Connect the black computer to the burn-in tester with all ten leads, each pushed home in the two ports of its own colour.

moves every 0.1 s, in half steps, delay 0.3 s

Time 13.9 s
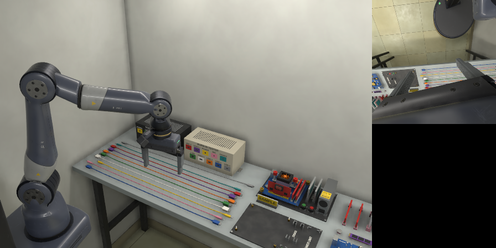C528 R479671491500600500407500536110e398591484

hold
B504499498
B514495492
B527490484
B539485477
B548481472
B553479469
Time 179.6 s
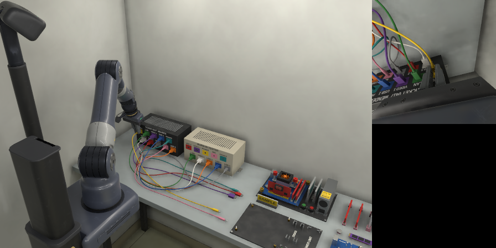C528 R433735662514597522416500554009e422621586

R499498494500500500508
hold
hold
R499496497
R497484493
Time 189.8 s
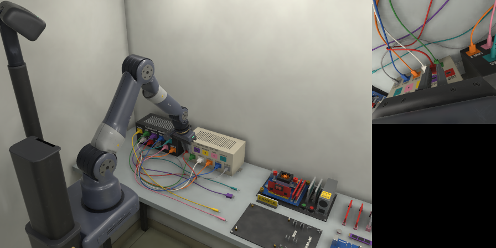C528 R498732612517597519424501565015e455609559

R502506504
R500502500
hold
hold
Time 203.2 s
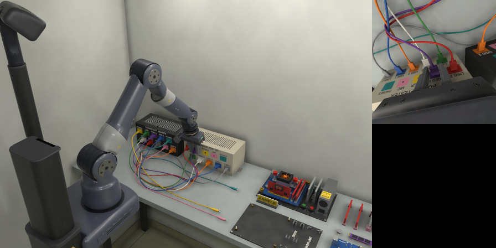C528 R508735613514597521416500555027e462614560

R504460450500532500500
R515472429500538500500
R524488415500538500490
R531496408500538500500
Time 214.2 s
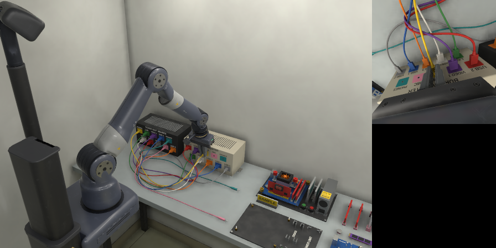C528 R518735607512597520416499554009e468616558

R499498494
hold
hold
R499498494500500500510
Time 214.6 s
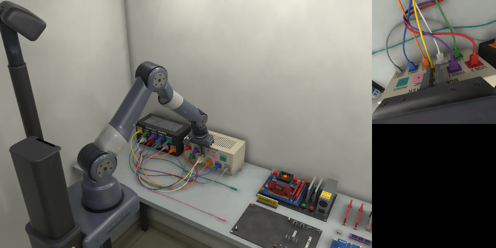C528 R518735607514597522416500555009e467615557

R499498494500500500507
R498498496
hold
R498492496
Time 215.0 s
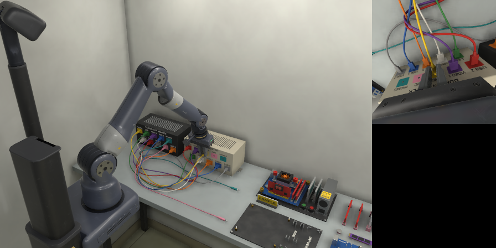C528 R518735607514597522416500554018e467615557

R495478492
R493464478500508500500
R495456461500522500500
R499464440500532500500
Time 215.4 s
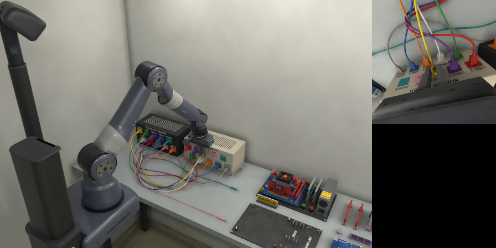C528 R518733606514597522416500555016e466614556

R504480424500536500500
R509494417500536500500
R511500414498536499500
R509500413498536499500
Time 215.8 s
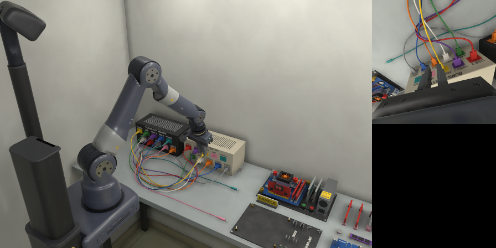C528 R518726594518597519430499571016e462607548

R509498413500536500500
R509500413500536500500
R511500414500536500500
R509500413500536500500
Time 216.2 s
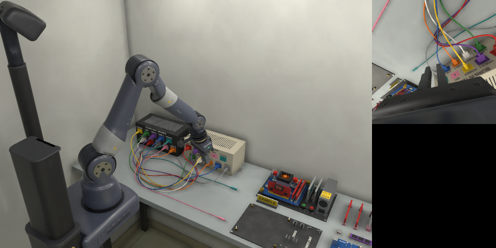C528 R520725575523597513452500588016e461603540

R509498413500536500500
R511498414497536501500
R511500414497536501500
R509502413500536500500
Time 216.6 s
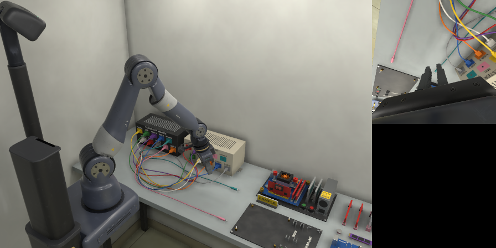C528 R523726559525597508474499597016e461602535

R511504414500536500500
R511514417498536499500
R513530422498536499500
R513544437500536500500
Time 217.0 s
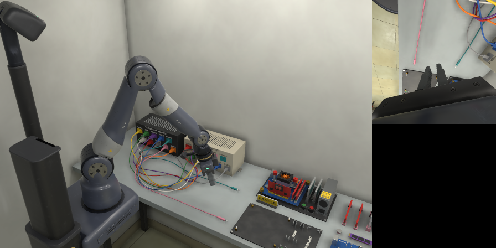C528 R526726538526597500505499600016e462601526

R513554458500536500500
R510552478498534499500
R509544489498536499500
R505528496500528500500
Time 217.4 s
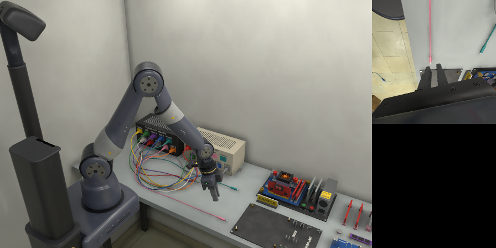C528 R529735524524597493532499595016e471606522

R500512500
hold
hold
hold
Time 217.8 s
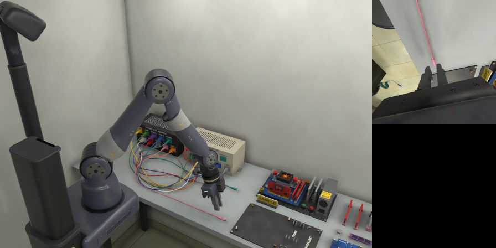C528 R530742523523597488549500587016e477611523

hold
R500498500500502500500
hold
R499500502
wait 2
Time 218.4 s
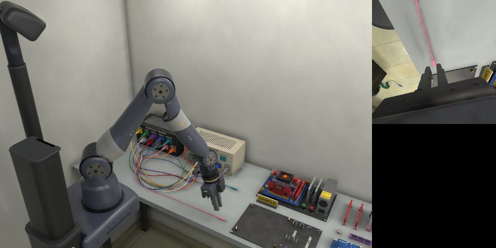C528 R530742523523597488549500587016e477611524

hold
R511524490500506500500
R521546483498512499500
R516546487500510500500
R504530498500504500500
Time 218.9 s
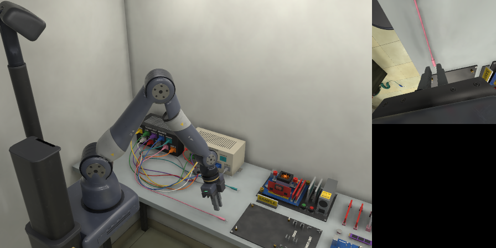C528 R530742523523597488550500587016e479612524

R500520500
R497518501
R498514499
R500512500
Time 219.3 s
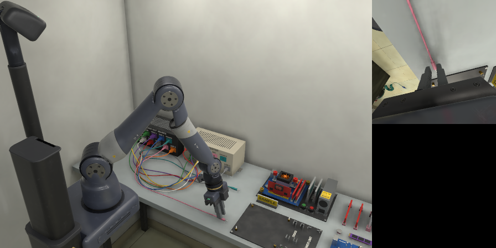C528 R533751521522597486555500584016e484618524

R500506500
hold
hold
R497502501500500500484
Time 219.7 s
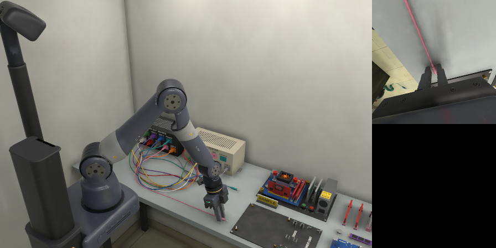C528 R533754521522597486555500584016e486620524

hold
hold
R498502499
hold
hold
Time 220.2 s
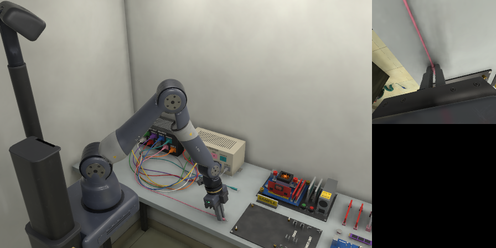C528 R533754521522597486555500584008e486620524

R498488499
R498472499500498500500
R498452499500484500500
R498436503500470500500
R497428512500462500500
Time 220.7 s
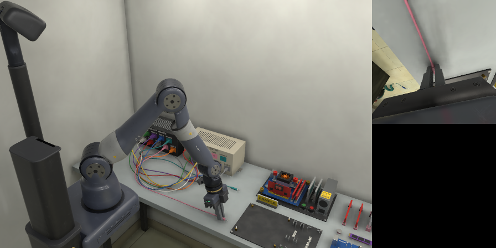C528 R533753521522597486555500584008e486620524

R495432526500462500500
R495444544500462500500
R494460561499462502500
R492478571500462500500
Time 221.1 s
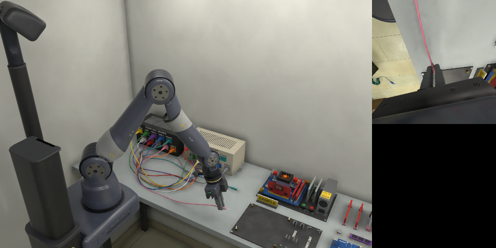C528 R532737524525596492531500595008e474608522

R491492576502464501500
R491498576502464501500
R490498577500462500500
R491498576500462500500
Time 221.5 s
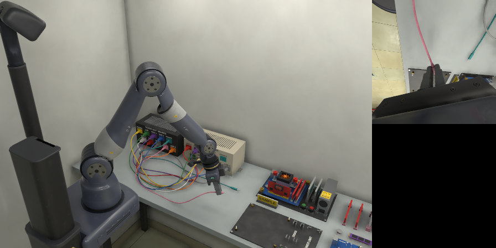C528 R531732538526597499503500600008e469605527

R491500576502462501500
R491500576502462501500
R491500576501464498500
R491500576501464498500
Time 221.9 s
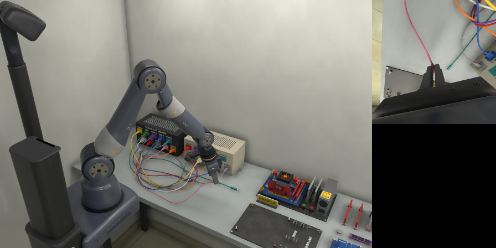C528 R529732555525597506474500597008e468606534

R491498576502462501500
R491498576502462501500
R491500576500464500500
R491500576500462500500
